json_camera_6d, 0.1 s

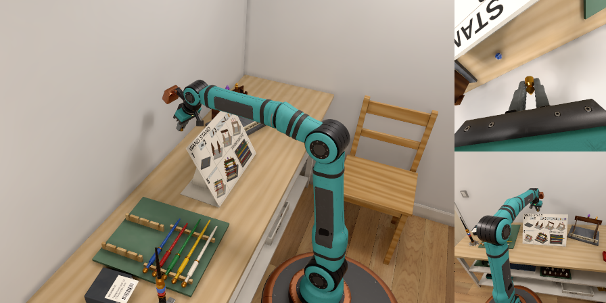R -198 -107 1776, -36 54 76, -65 44 -62, 17. Camera 2004, 2 -80 -60
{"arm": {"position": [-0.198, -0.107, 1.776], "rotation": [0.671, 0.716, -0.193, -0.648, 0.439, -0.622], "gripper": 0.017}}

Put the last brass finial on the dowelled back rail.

{"arm": {"position": [-0.168, -0.142, 1.824], "rotation": [0.605, 0.755, -0.252, -0.730, 0.400, -0.554], "gripper": 0.000}}
